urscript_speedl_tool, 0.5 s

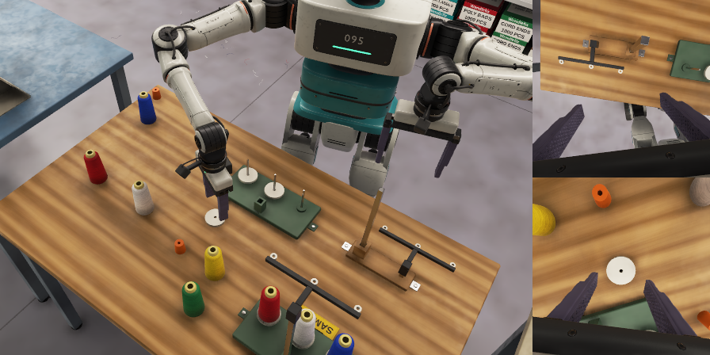R -102 1082 814, 0 100 1, -47 0 88, 78. L 363 858 775, 0 100 0, -95 0 30, 128. Base. Camera 1144, 2 76 64, 100 -3 0

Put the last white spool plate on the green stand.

speedl(in_tool([0.016, 0.000, 0.031, 0.00, 0.00, 0.00]), a=5) # right
rq_move(99) # right
speedl(in_tool([0.000, 0.000, 0.000, 0.00, 0.00, 0.00]), a=5) # left
rq_move(0) # left
set_base([0.000, 0.000, 0.000])
